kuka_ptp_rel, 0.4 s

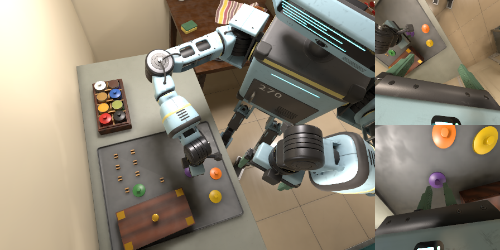R joints 108 36 -105 100 -92 76 -74, 481 -172 65, 0 0 -100, 68 74 0, 28. L joints 123 10 -76 76 -78 109 -110, 480 20 356, 0 -1 -100, 0 100 -1, 110. Torso joints 475. Base. Camera 739 -117 946, -42 -17 -89, -51 86 8

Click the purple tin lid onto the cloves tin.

R: PTP_REL {A1 -3.00, A2 -0.69, A3 -1.10, A4 -1.50, A5 -2.58, A6 -2.49, A7 -0.03}
L: PTP_REL {A1 0.01, A2 0.04, A3 0.02, A4 0.06, A5 0.01, A6 0.00, A7 0.03}
